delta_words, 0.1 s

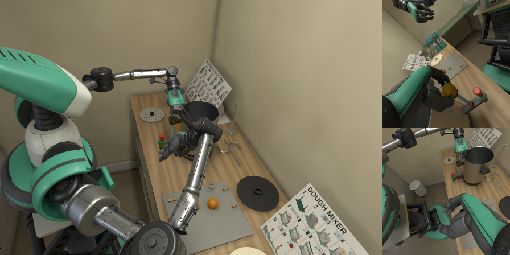R -56 622 597, -67 71 -22, 10 38 92, 29, tips 15 25 124, 24 69 125, 6 69 125, -10 40 66, -21 39 60. L -44 779 1007, 3 99 -16, -23 16 96, 35, tips 15 -22 125, 25 -72 126, 6 -71 126, -10 -43 56, -22 -42 51. Base. Camera 1034, 4 64 77, 100 -6 0

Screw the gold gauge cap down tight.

R left 1 tipaway 0 open 1t500499500i500500500m500500500r500500500 L left 1 up 2 near 1 ccw 27 open 5t500503500i499497500m500496500r500501500l501500500 B500500500
